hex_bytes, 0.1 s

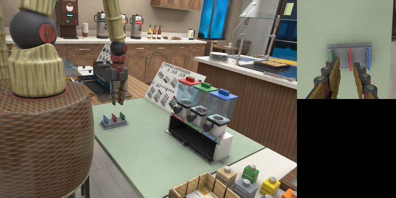R -132 434 1064, 0 100 -1, -83 0 -56, 24. Base. Camera 1337, 3 36 93, 100 -8 0

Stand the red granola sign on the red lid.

7E480F87E800800800D0A800800800
